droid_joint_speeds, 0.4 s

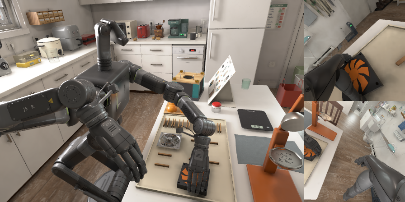R joints 71 125 -37 131 101 -73 37, 276 -457 1067, 0 0 -100, 94 -35 0, 96, tips 15 -12 123, 21 106 124, 4 106 125, -13 107 122, -28 104 102. L joints 80 -14 -85 48 98 -57 -46, 469 -233 775, 0 0 -100, 17 99 0, 96, tips 15 23 117, 21 -115 118, 4 -111 123, -12 -112 119, -28 -109 99. Torso joints 218. Base. Camera 444 -799 1452, -21 86 -47, 98 20 -6

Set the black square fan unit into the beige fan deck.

[0.00, 0.00, 0.00, 0.00, 0.00, 0.00, 0.00, 0.00, 0.000, 0.000, 0.000, 0.000, 0.000, 0.000, 0.000, 0.000, 0.000, 0.000, 0.000, 0.000, 0.000, 0.000, 0.000, 0.02, 0.00, -0.02, 0.00, 0.03, 0.00, 0.01, 0.00, 0.000, -0.041, 0.012, 0.000, 0.027, 0.011, 0.000, 0.007, -0.002, 0.000, 0.007, 0.002, 0.000, 0.004, 0.003, 0.000, 0.000, 0.000, 0.000]
